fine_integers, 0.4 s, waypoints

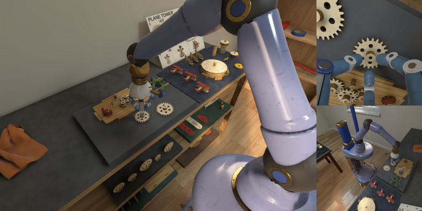R 549 -7 77, 1 1 -100, 23 97 1, 26, tips 0 -21 146, 18 11 146, -18 10 147. Base. Camera 162 329 606, 47 -53 -71, -75 -66 0
54856,-673,7746,3637,31081,187,2605,0,-2091,14624,1830,1089,14635,-1810,1040,14653,0,0,0

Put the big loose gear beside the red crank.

54941,-583,5500,3636,31083,185,2638,0,-2033,14620,1727,1033,14634,-1712,996,14651,11,-1,0
